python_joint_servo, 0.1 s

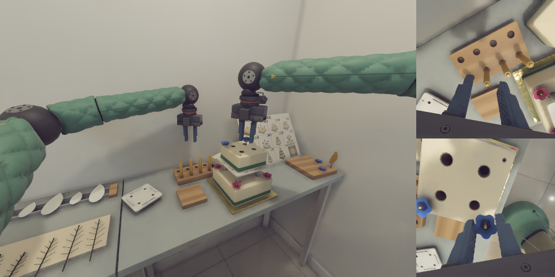R joints 125 37 -104 106 -62 89 -83, 694 -92 271, 0 0 -100, -51 -86 0, 28. L joints 108 35 -95 87 104 -96 42, 854 147 202, 0 0 -100, -19 -98 0, 34. Torso joints 468. Base. Head 4 20. Camera 156 7 467, 93 7 -35, 8 -100 0
right.servo_j([2.181, 0.637, -1.820, 1.857, -1.085, 1.560, -1.450])
right.gripper.move(0.028)
left.servo_j([1.879, 0.605, -1.652, 1.525, 1.813, -1.673, 0.735])
left.gripper.move(0.034)
torso.move(0.468)
base.move(0.000, 0.000, 0.000)
head.move(0.076, 0.346)

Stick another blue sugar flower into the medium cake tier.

right.servo_j([2.174, 0.621, -1.815, 1.877, -1.084, 1.544, -1.418])
right.gripper.move(0.025)
left.servo_j([1.880, 0.605, -1.651, 1.524, 1.813, -1.673, 0.735])
